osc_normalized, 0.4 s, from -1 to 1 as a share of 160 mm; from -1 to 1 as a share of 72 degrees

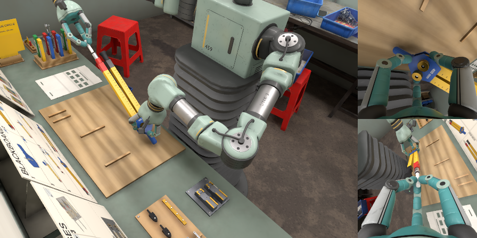R 448 -322 1091, -9 74 -66, 51 -53 -67, 4, tips 0 -8 146, 10 6 145, -9 5 146. L 400 -29 869, -1 -33 -94, 86 -49 16, 51, tips 0 37 146, 18 -11 145, -35 -22 146. Base. Camera 855 556 1586, -54 -51 -67, -74 66 10

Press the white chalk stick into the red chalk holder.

[-0.003, 0.043, -0.034, 0.000, 0.000, 0.000, 0.94, 0.000, 0.000, 0.000, 0.000, 0.000, 0.000, 0.000, 0.000, 0.000, 0.000, 0.000, 0.000, 0.000, 0.000, 0.000, 0.50, 0.000, 0.000, 0.000, 0.000, 0.000, 0.000, 0.000, 0.000, 0.000, 0.000, 0.000, 0.000]
